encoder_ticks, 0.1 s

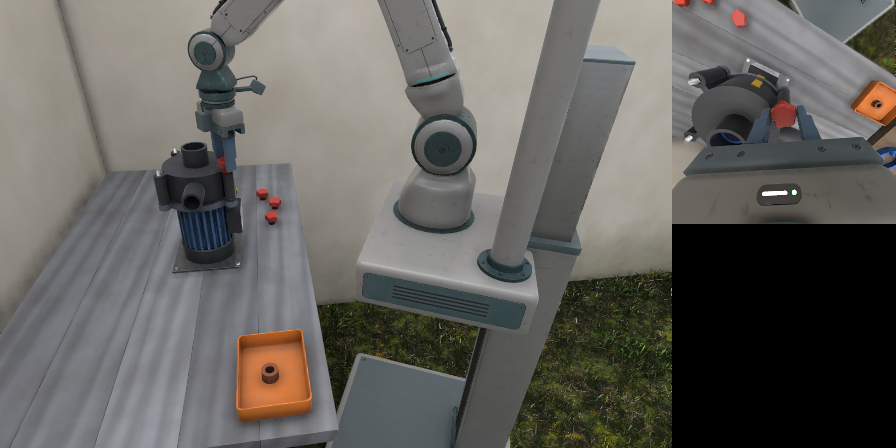R joints -1 19 8 114 -3 47 134, 498 60 1025, 0 0 -100, -84 55 0, 36. Torso joints 561. Base. Camera 33 814 1401, 24 -82 -52, -96 -29 2
2035,2265,2136,3344,2011,2584,3570,36,561,0,0,2048

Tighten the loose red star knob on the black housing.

1977,2267,2066,3343,2043,2586,3852,26,561,0,0,2048
